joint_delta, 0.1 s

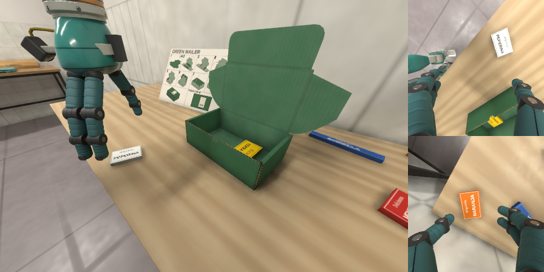R joints 60 79 -60 52 97 -78 -102, 465 -618 89, 0 1 -100, 5 100 1, 78, tips 0 -49 146, 12 47 147, -12 47 147. L joints 75 55 -58 112 84 -96 -110, 417 154 153, -1 0 -100, 100 -1 -1, 126, tips 0 75 145, 12 -74 147, -12 -74 147. Torso joints 477. Base. Head 0 33. Camera 197 0 271, 84 0 -55, 0 -100 0

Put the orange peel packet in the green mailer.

R492451501402492519426501t500500500i500500500m500500500 L500500500500500500500499t500500500i500500500m500500500 B500500500
